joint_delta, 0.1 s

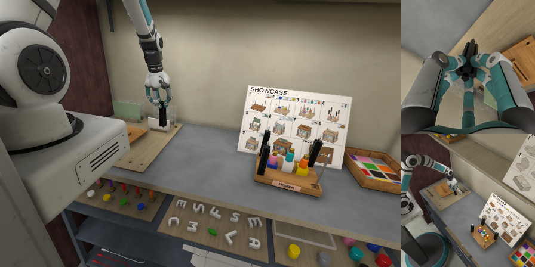R joints -4 27 110 -6 34 -68, 597 19 207, 15 -5 -99, 23 97 -2, 20, tips 0 -20 147, 18 -6 146, 9 15 145, -9 15 145, -18 -5 146. Torso joints 824. Base. Camera -146 -334 486, 87 19 -46, 25 -97 6

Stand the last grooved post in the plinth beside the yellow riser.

R571472523515504407485t500516491i481504489m501485493r499487494l518504489 B500500500
